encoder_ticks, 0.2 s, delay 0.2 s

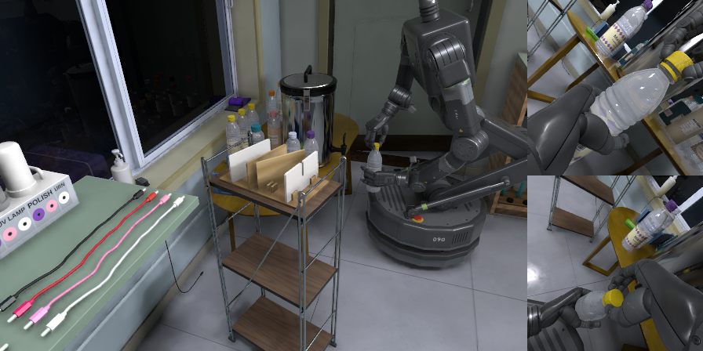R joints 19 12 -73 127 -20 -88 40, 263 67 549, 0 1 -100, 86 50 0, 23, tips 14 29 124, 23 65 125, 6 68 125, -10 43 56, -22 42 51. L joints -7 11 -40 65 28 57 64, 286 38 420, 59 -81 -2, -81 -59 -2, 25, tips 16 -20 125, 23 -73 127, 6 -47 117, -12 -52 117, -28 -89 109. Torso joints 98. Base. Camera 531 1556 1278, 13 -85 -51, -99 -12 -6
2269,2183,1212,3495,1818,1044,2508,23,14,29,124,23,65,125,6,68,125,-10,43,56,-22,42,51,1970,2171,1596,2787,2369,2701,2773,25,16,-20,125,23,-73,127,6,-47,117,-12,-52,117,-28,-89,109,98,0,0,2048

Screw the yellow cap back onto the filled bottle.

2269,2180,1210,3492,1814,1038,2507,8,16,48,118,22,60,124,6,56,121,-10,43,56,-21,42,51,1946,2088,1652,2754,2407,2758,2716,11,16,-27,125,23,-71,127,5,-44,114,-12,-50,117,-28,-89,109,98,0,0,2048
